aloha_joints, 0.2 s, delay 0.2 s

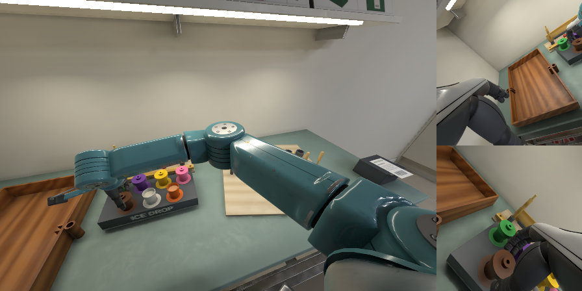R joints 100 7 -93 79 -127 83 -91, 610 1 99, -1 2 -100, 97 -23 -2, 57, tips 14 9 124, 25 81 125, 7 82 125. L joints 37 87 20 126 92 -99 35, 388 391 315, 0 0 -100, -100 0 0, 96, tips 15 12 123, 21 -106 124, 4 -106 125. Torso joints 229. Base. Head -38 33. Camera 171 -55 503, 66 -52 -54, -62 -79 0
[0.643, 1.515, 0.346, 2.201, 1.614, -1.722, 0.618, 1.00, 0.015, 0.012, 0.123, 0.021, -0.106, 0.124, 0.004, -0.106, 0.125, 1.737, 0.123, -1.631, 1.372, -2.218, 1.446, -1.591, 0.59, 0.014, 0.009, 0.124, 0.025, 0.081, 0.125, 0.007, 0.082, 0.125, 0.229, 0.000, 0.000, 0.000, -0.664, 0.575]

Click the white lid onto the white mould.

[0.644, 1.513, 0.346, 2.202, 1.613, -1.724, 0.618, 1.00, 0.015, 0.012, 0.123, 0.021, -0.106, 0.124, 0.004, -0.106, 0.125, 1.778, 0.135, -1.607, 1.393, -2.183, 1.480, -1.607, 0.64, 0.015, 0.008, 0.124, 0.024, 0.085, 0.125, 0.006, 0.085, 0.125, 0.229, 0.000, 0.000, 0.000, -0.663, 0.575]
